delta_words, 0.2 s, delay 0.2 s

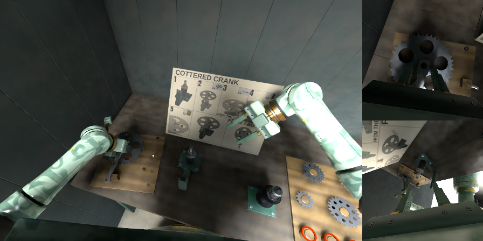R 183 467 310, -68 73 -8, 52 40 -75, 50. L -255 638 354, 7 91 40, 99 0 -17, 44. Base. Head 5 52. Camera 690, 0 79 62, 100 0 0

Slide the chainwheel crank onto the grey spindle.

R right 0 L down 1 close 40
